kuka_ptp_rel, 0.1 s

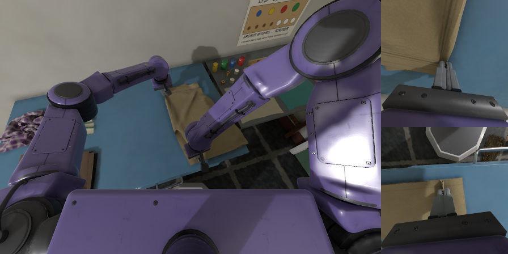R joints 129 -4 42 126 -64 -35 86, 299 -27 821, 0 0 -100, -42 91 0, 3. L joints 87 19 72 59 -71 -78 82, 660 148 828, 20 6 -98, -28 96 0, 4. Torso joints 736. Base. Head 0 62. Camera 115 -1 1433, 47 0 -88, 0 -100 0

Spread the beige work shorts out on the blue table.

R: PTP_REL {A1 -0.08, A2 -0.40, A3 0.32, A4 -0.31, A5 0.31, A6 -0.12, A7 0.16}
R: GRIP(5.4)
L: PTP_REL {A1 0.16, A2 0.43, A3 -0.10, A4 0.31, A5 0.07, A6 0.03, A7 -0.16}
L: GRIP(1.6)
